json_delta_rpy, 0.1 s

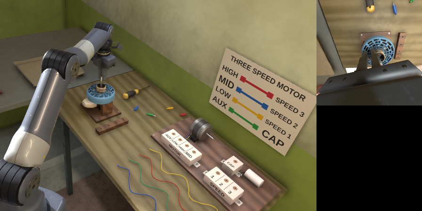R 685 -47 164, 1 0 -100, -44 -90 0, 13. Base. Camera -387 -394 869, 80 5 -60, 17 -98 14

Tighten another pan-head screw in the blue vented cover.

{"arm": {"position": {"x": -5.6, "y": 4.7, "z": 0.3}, "rotation": {"roll": 0.4, "pitch": -0.2, "yaw": -4.1}}}
